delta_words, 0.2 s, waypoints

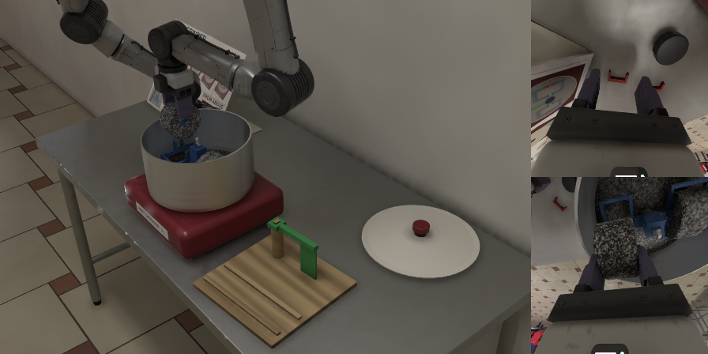R -243 705 1400, 0 100 0, 61 0 -80, 50. L -250 933 1638, 0 100 0, -58 0 -82, 56. Base. Camera 987, -2 55 84, 100 4 0

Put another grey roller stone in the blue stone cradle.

R down 1 tipaway 0 close 10 L right 0 B500500500
